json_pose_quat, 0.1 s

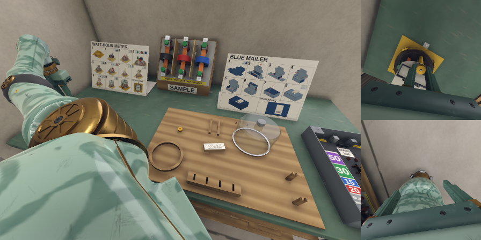R 167 -253 440, -1 0 -100, -63 -78 0, 110. L -67 816 1003, 0 0 -100, 87 -50 0, 23. Base. Head 58 44. Camera 112 70 1368, 38 61 -69, 85 -52 0
{"right": {"position": [0.167, -0.253, 0.440], "rotation": [0.000, 0.943, -0.333, -0.005], "gripper": 0.110}, "left": {"position": [-0.067, 0.816, 1.003], "rotation": [0.000, 0.866, 0.499, 0.001], "gripper": 0.023}, "base": [0.000, 0.000, 0.000], "head": [1.019, 0.767]}

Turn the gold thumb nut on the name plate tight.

{"left": {"rotation": [0.001, 0.957, 0.292, 0.001], "gripper": 0.000}}
